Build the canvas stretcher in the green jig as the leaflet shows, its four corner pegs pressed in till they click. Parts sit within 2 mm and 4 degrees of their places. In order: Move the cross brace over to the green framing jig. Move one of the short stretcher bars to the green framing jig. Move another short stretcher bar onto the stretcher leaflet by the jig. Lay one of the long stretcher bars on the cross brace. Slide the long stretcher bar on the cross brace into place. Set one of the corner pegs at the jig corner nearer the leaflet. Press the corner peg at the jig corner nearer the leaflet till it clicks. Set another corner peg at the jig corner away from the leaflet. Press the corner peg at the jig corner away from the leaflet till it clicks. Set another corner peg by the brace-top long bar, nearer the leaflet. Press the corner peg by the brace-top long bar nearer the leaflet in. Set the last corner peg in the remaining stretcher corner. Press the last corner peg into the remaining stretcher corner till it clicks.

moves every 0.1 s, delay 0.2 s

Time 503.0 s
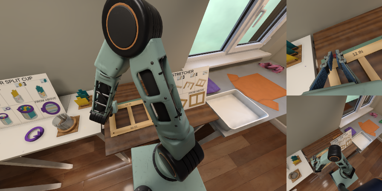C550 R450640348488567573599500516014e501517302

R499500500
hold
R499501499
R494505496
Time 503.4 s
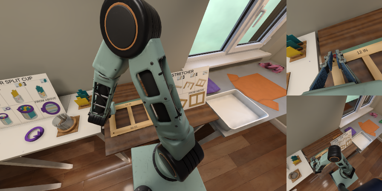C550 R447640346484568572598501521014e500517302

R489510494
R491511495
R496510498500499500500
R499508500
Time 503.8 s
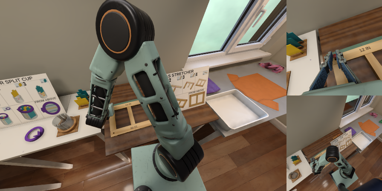C550 R444643344484568572598501521014e497519303

R500509500
R500509500
R500509499500500500510
R500507499
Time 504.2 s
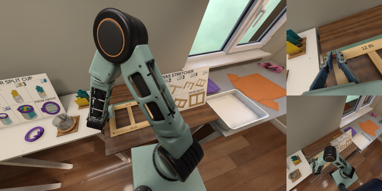C550 R443647344484567572598500521014e494522305

hold
hold
R500499500
R500493501
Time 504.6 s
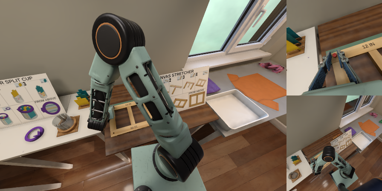C550 R443649343484567572598500521024e492524307

R500487501
R501490500
hold
hold
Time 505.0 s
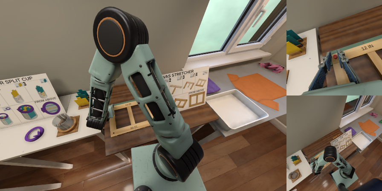C550 R443646344484567572598501521024e494522305

R499500500500500500476
hold
hold
hold
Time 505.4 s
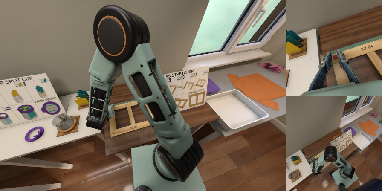C550 R443645344484568572598501521018e495521305

hold
hold
R501501500
R501507500
R500512500e495511511
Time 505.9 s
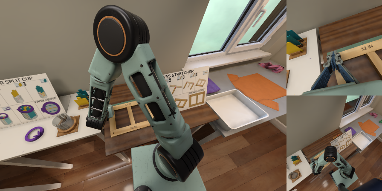C550 R443645344484568572598501521000e495521305

R499515500e493512511
R500517500e491512509
R499514500
hold
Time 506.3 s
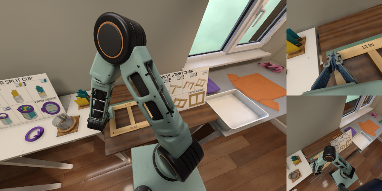C550 R443648344484567573598501521000e492524308

hold
R499506500
R499499501
R499489501
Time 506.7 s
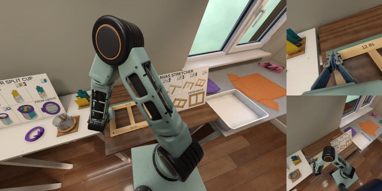C550 R443649344484566574598500521000e491525308

R502481502499501500500
R515483511500506500500
R528491522501510500535
R537496528502514500500
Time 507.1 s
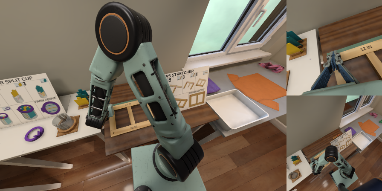C550 R444643344485568572598501520000e496520304

R541497530502516500500
R543498530502517500500
R544499530502517500500
R545499529502517499500
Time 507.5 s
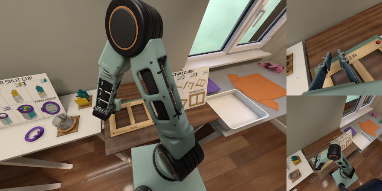C550 R461641357501566575600501499031e501518305

R544499528501517499500e512502511
R544499527501517499500
R545499528501517500500
R545498527501517500500
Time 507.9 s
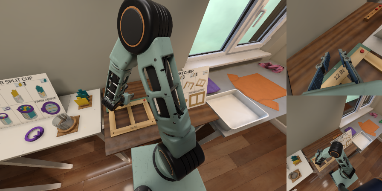C550 R480641369520565573596500473035e506518309

R545498526500517500500
R545499525500517499500
R546499526500517499500
R546499525500517500500
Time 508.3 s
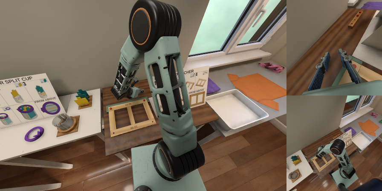C550 R500640381538565566586501450035e511519313

R546499524500517501500
R547499524499517501500e517508515
R547499524499517500500e518510517
R548498523500517500500
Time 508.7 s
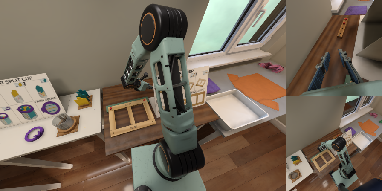C550 R520640392554565553570500429035e517522318

R546499522500517501500
R546499522500517501500
R548499522500516501500
R547499521500509501500
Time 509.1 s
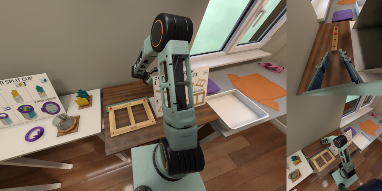C550 R541640402565567536549500413035e524527325

R547499520500503501500
R546500519500501500500
R543501517e521507506
R535503513e518506504
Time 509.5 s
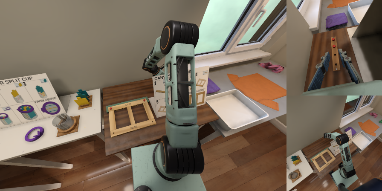C550 R562639411568568527537500407035e532532330

R525503509e512505503
R512502505
hold
hold
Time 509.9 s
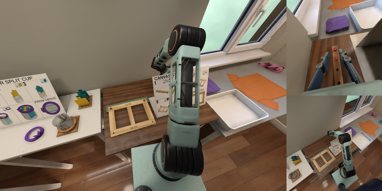C550 R576640416568568527537499407035e539535333

hold
R499509500
R499519500
R499521500
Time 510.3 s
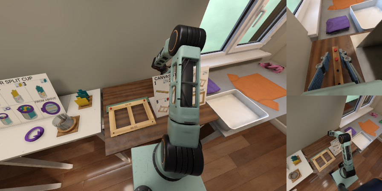C550 R576641417568568527537500407035e540535333

R499517500501500500500
R499510500
hold
hold
